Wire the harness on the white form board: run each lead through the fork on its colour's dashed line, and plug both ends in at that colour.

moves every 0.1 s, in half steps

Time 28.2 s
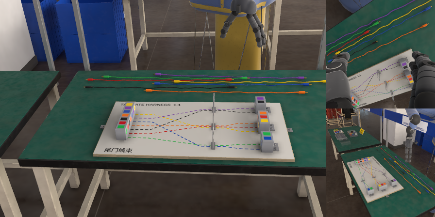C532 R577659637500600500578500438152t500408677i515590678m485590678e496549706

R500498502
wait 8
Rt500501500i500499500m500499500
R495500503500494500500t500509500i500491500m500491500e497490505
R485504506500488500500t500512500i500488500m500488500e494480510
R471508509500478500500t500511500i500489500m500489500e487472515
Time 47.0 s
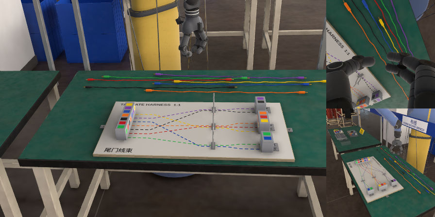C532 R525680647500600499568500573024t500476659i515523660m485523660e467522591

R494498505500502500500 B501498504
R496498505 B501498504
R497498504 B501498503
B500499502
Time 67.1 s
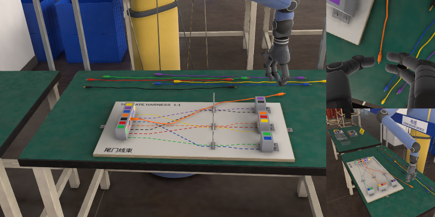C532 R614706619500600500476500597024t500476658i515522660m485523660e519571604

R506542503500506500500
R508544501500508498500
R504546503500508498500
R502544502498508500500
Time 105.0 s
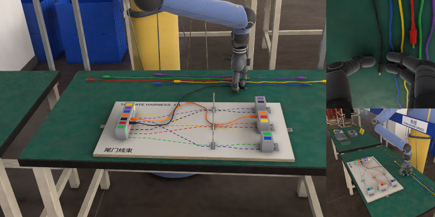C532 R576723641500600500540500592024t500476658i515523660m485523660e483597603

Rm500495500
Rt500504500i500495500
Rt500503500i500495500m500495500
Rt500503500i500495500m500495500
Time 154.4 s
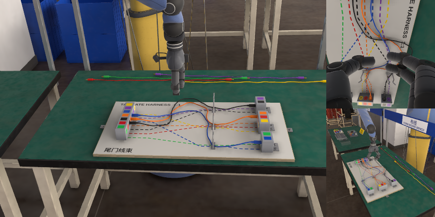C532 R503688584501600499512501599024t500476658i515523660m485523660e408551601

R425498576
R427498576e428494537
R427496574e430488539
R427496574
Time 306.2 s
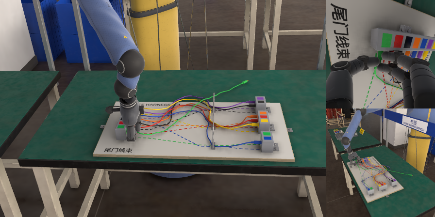C532 R461713550499593537507463593000t500487659i515511661m485503660e420569599

hold
R478500505
R495498505
R499498504
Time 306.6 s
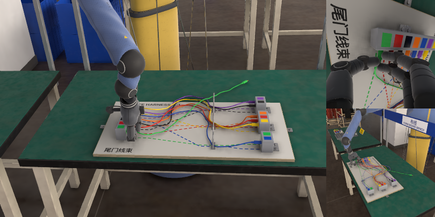C532 R461713550499593537508463593000t500487659i515511661m485503660e421569599

hold
hold
R493498505t500521485i500481489m500484489
R495498505t500516489i500486491m500490492
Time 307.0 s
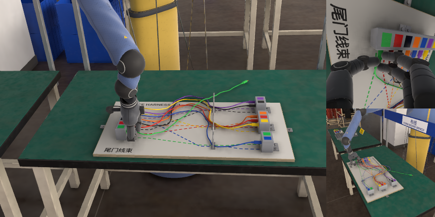C532 R461713550499593537508463593000t500487659i515511661m485503660e421569599

Rt500503496i500499496m500505497
Rt500492499i500509499m500517500
Rt500489499i500512499m500520500
R497494504t500488500i500512500m500518501
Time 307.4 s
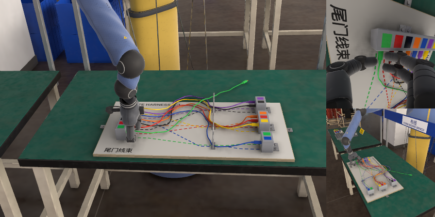C532 R461713550499593537508463593017t500479658i515519660m485518660e421569599

R500486500t500493501i500506501m500508501
R500476496t500498500
R499460494496500500500t500501500
R499448494490502499500m500499500
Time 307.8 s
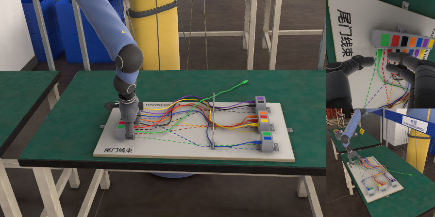C532 R461707549499594535508466594025t500475658i515523660m485523660e418566600

R500438500480502501500
R499434506474504499500
R501438506476504499500
R501456506482502498500
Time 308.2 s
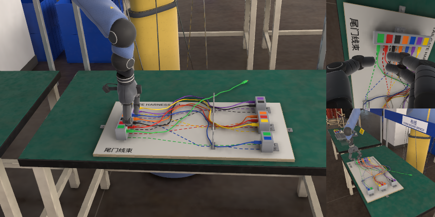C532 R461695548499598518511483598024t500476658i515523660m485523660e401557605

R504476501490502499500
hold
R502498502500500500500
hold
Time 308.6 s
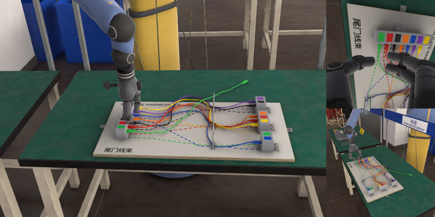C532 R461693548500599515511485598024t500476658i515523660m485523660e398555607

R501494506
R508486513500498500500
R521480522500496500500
R543476537498492500500e507492495
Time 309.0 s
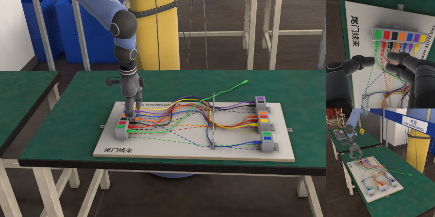C532 R464691551499599514509486599024t500476658i515523660m485523660e397554607

R561476553498488498500e507492495
R574482563498488498500e515502492
R577492569498488500500e523506489
R581498570498486498500e529510486
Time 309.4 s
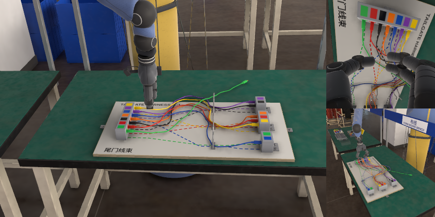C532 R481689565498599512499488599024t500476658i515523660m485523660e399553606

R581498568498486498500e531512486
R579496569498486498500e538514483
R579496571498488498500e540512483
R579498571500488498500e542512483
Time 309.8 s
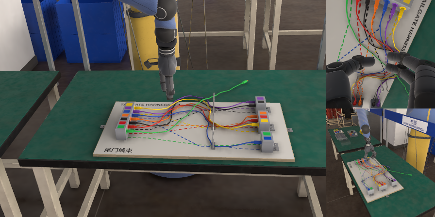C532 R498689579498600509489490599024t500476658i515523660m485523660e406555603

R581498570500486498500e548518482
R581496570498486498500e554516481
R579496571498488498500e558512481
R579498571498488498500
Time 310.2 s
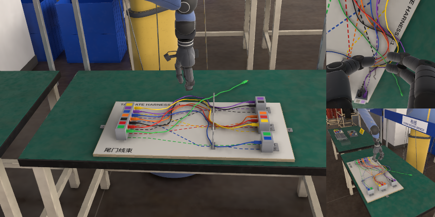C532 R516689594498600508479492597024t500476658i515523660m485523660e418558598

R581498570498486498500
R581498568498486498500
R579500569498488498500
R577506569498488498500e579522488
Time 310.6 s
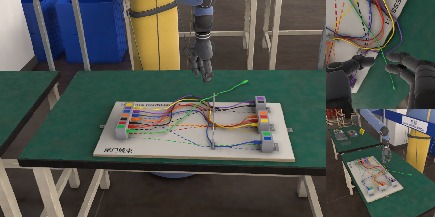C532 R532689607499600506471494595024t500476658i515523660m485523660e434563594

R577512567498486500500e585518487
R577518565498486498500
R577526565498488498500
R575530565498488498500
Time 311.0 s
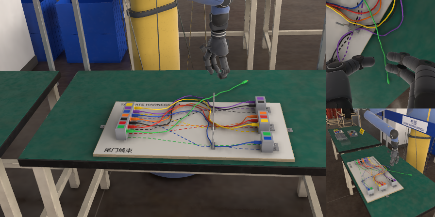C532 R551695622499600504460496592024t500476658i515523660m485523660e454568592

R573530565496486499500
R573528565496486499500e590532509
R575528565498488498500e590530513
R575530565498488498500e587530515
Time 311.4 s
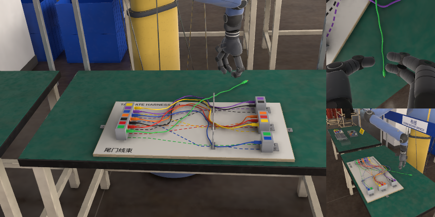C532 R568702636499600501451498587024t500476658i515523660m485523660e475576594

R570532562498488498500
R561532555498492498500
R550532546498496498500
R534526532
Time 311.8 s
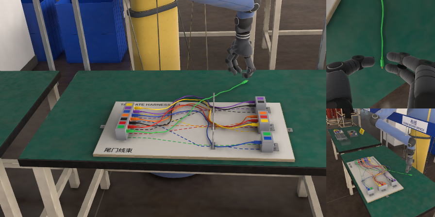C532 R580709646499600500446499584024t500476658i515523660m485523660e492583599

R519518520
R509508509
hold
hold
hold
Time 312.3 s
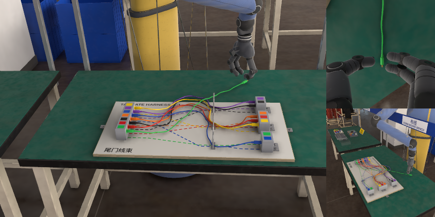C532 R582712648500600500446500584024t500476658i515523660m485523660e495585600

hold
hold
R500498502
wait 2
R501512506500496500500
R501528508500492500500
R501536510500490500500
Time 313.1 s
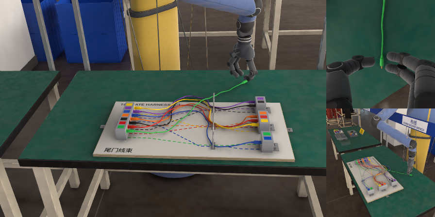C532 R582715649500600500444500583024t500476658i515523660m485523660e495587601

R503538512500490500500
R503532508
R500522504
R498514502
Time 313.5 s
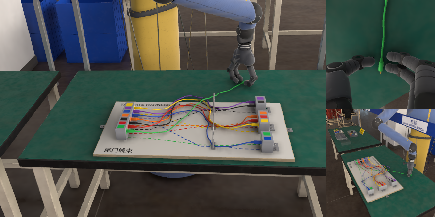C532 R583722650499600500440499580024t500476658i515523660m485523660e497591603

R499510504
R500506502
R500504502
Rt500500501
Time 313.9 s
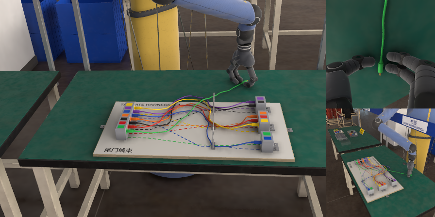C532 R583723650500600500440499580023t500476658i515523660m485522660e497592604

hold
Rt500503501i500496501m500496501
Rt500504501
Ri500495500m500496500
Rt500503500i500495500m500495500
Rt500503500i500495500m500495500
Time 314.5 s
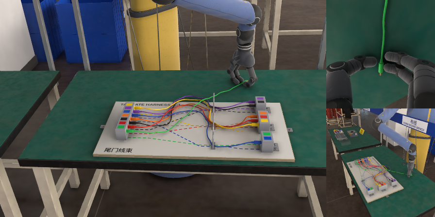C532 R583723650500600500440500580015t500480658i515518660m485518660e497592604

hold
Rt500503501i500496501m500496501
Rt500503501i500496501m500496501
Rt500503501i500496501m500496501
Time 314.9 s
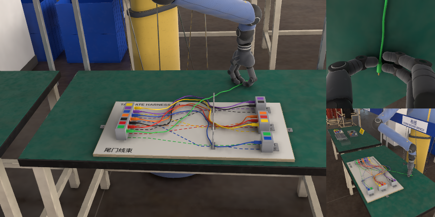C532 R583723650500600500440500580007t500483658i515513660m485513660e497592604

Rt500499500i500495500m500500501
Rt500498500i500495500m500501500
Ri500495500
Ri500496501
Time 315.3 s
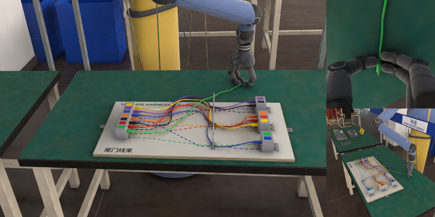C532 R583723650500600500440500580004t500483658i515508659m485512659e497592604

Ri500496501
Ri500496501
Rt500503500i500499500m500499500
Rt500508497i500497497m500495498
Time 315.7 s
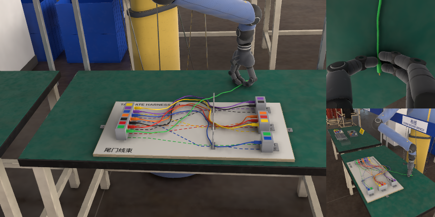C532 R583723650500600500440500580003t500483658i515505660m485513659e497592604

Rt500512494i500494495m500491496
Rt500512494i500492495
R498494502t500510495m500491496
R498488502
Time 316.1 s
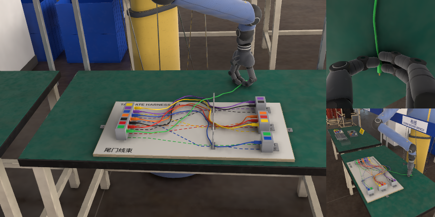C532 R583723650500600500440499580000t500486657i515504658m485512659e497592604

R500482502t500508496i500493497m500491497
R500478502t500505498i500496498m500494498
R500476504t500504499i500497499m500495499e503482494
R500476504e503482494
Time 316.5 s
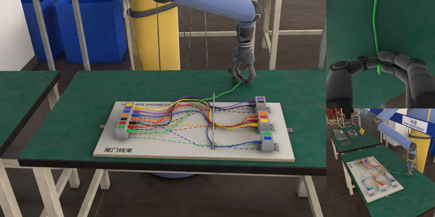C532 R583719650500600500440500580000t500486658i515504659m485512660e497589602

R500482502t500505498m500494498e500492496
Ri500496498
R500498502
hold
R500496502t500506497i500495498m500493497
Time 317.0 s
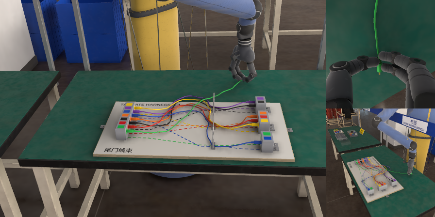C532 R583717650500600500440500580000t500486658i515504660m485512661e497588602

R500490500t500508496i500494497m500492496
R498480496498504500500
R490464487498508500500m500492496
R483446480500510500500t500508496
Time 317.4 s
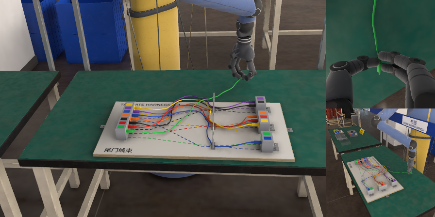C532 R582715649500600500442500581000t500486658i515504660m485512661e495586601

R470430471500512500500i500494496
R459422465500514500500t500509495i500493496m500491495
R453418466500514500500t500511494i500492495m500489494
R453416466500514502500t500513492i500490494m500488493e438444475
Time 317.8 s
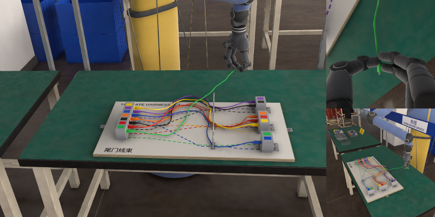C532 R574697641501600500451501587000t500486658i515504660m485512661e483576595

R453416464500512502500t500514491i500489493m500487492e441442479
R455416463500512502500t500516490i500488492m500485492e437444482
R453416464500514502500t500517489i500486491m500484491e432448484
R453416466500514502500e434448488
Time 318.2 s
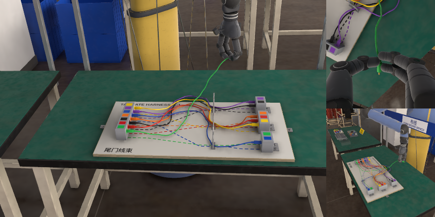C532 R563679632501600500460501592000t500487658i515504660m485511660e469564591

R453418464500512502500e436450492
R455420461500512502500e437446494
R454438453500514502500e437426494
R455460443500514502500t500518488e449408496
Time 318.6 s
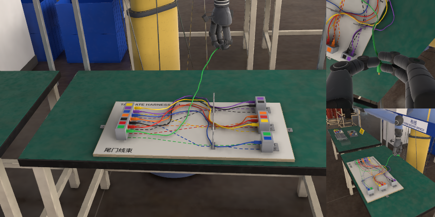C532 R552663623500600500470500595000t500487659i515503660m485511660e455550589

R455488429500514502500e454416500
R456508419500514500500t500515491i500489493m500487493e450456504
R455518413500512500500t500511493i500491495m500489495e440492507
R455518411500512500500t500509495i500494496m500492496e444506507
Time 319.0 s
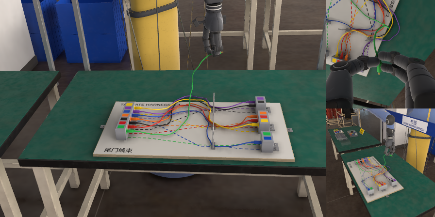C532 R542664605500600500480500598000t500487659i515503660m485511660e443539590

R455520413500514500500i500493496m500491496e451510508
R455520413498514500500
R457518415498514500500t500510494
R455520415498514500500
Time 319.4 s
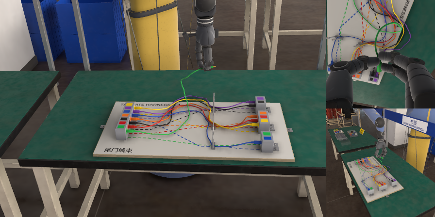C532 R532669585500600501490499600000t500486659i515503660m485511661e433540592

R455520413498512500500t500512493i500491494m500489494e471504508
R455522413498512500500t500511493
R457520413498514500500t500512493
R455520415498514500500t500513491i500490493m500488493
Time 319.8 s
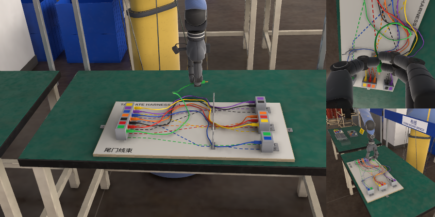C532 R522674565500600501500499600000t500486659i515503660m485511661e429542593

R455518413496514500500t500515490i500488492m500486492
R455520415496514500500t500513492i500490494m500488494e500512500
R461520416498512500500t500515491i500488493m500486493e514512496
R472522421498512500500t500517490i500487492m500485492e524518495
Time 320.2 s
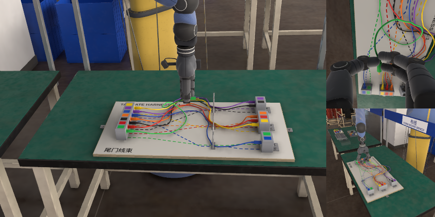C532 R512679545500600501510499599000t500486659i515503660m485511661e428544594

R500530439498510500500t500518488i500486491m500484491e541524493
R533538462i500486490e561528490
R564542478496502500500e585532485
R581544490
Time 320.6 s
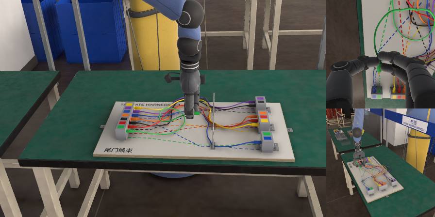C532 R515687535500600501515499599000t500487659i515503660m485511661e441549591

R586538495
R582532496
R578522494
R572514495t500518488
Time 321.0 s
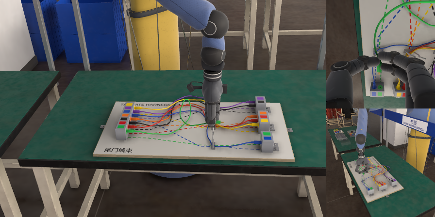C532 R535696532499600500515500599000t500487659i515503660m485511661e460556590

R556506497t500517488i500487491
R536504499t500514491i500490493m500487493
R516500502t500510494i500492495m500490495
Rt500509495i500493496m500491496
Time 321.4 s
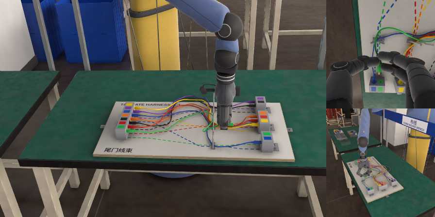C532 R544698531499600500515500599000t500487659i515503660m485511661e468558590

hold
Rm500491495
R500498504500500498500
R501506506499500492500
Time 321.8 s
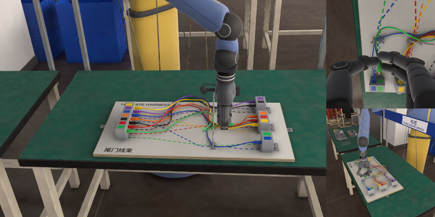C532 R544698531500600500515500599000t500486660i515503661m485511661e468558590

R501516506498500486500
R499530506497500478500t500511494i500492495m500490495
R503540506496500470500t500512492i500491494m500489494
R503542506496500468500t500514491i500489493m500487493
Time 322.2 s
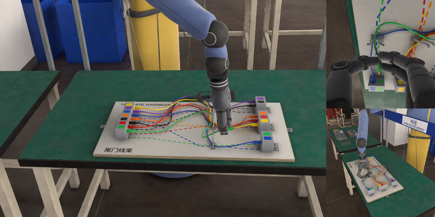C532 R545705532515599498515500599000t500486660i515503661m485511661e457563591

R505536505496500470500t500516490i500488492m500486492
R509524509496500480500t500517488i500487491m500485491
R514514512493500493500t500519487i500486490m500483490
R527504507489502505500t500518488i500487491m500484491e532504498
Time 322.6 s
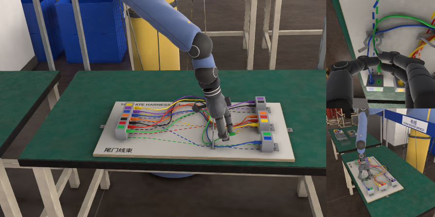C532 R548711533528596495515501599000t500487659i515503660m485510661e449569593

R536500500482502516500t500514491i500489493m500487493
R544496497476502521500t500511493i500492495m500490495
R542496495475504523500t500512492i500491494m500489494
R540498495475504523500t500514491i500490493m500488493
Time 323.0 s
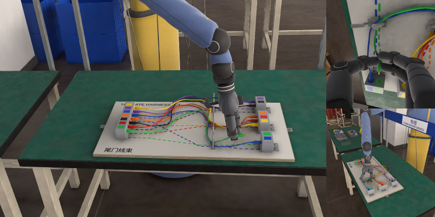C532 R555712531514597480516518597000t500486660i515503661m485510661e462568592

R536502497475504523500t500516490i500488492m500486492
R528504500478502519500t500517488i500487491m500485491
R518502502484502514500t500519487i500486490m500483490
R506502501491502509500t500516489i500488492m500486492
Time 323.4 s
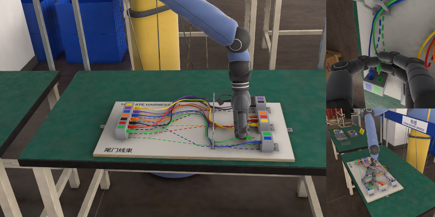C532 R561713530501594465514534593000t500487660i515503661m485510661e476569593

R502498502t500514491i500490493m500488493
R500496504498500500500t500510493i500493495m500491495
Rt500510494
hold
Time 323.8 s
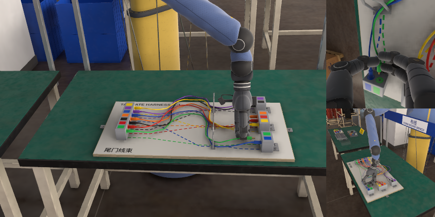C532 R561713530499593464514536592000t500486660i515503661m485510661e477570593

hold
hold
hold
R512496502
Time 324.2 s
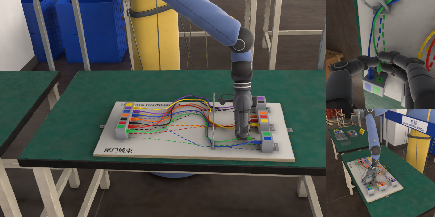C532 R562713530499593464514536592000t500486660i515503661m485510661e478570593

R525494503500498498500t500511493i500492495
R525494505m500490495
R518496502
R518496502
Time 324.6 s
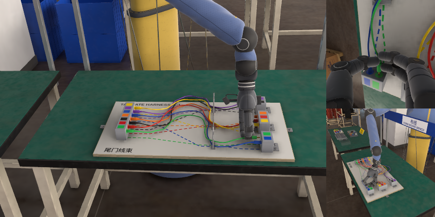C532 R566713530500593464513536592000t500486660i515503661m485510661e481570594

R518494502
R514494502t500512492i500491494m500489494
Rt500514491i500490493m500488493
Rt500516489i500488492m500486492
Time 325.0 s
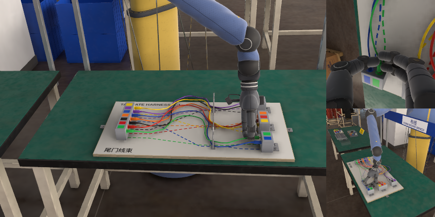C532 R568713530500593464514536592000t500486660i515503661m485511661e483571594

Rt500518488i500487491m500485491
Rt500520485i500485489m500482489
R513492504t500521485i500484489
R523490507
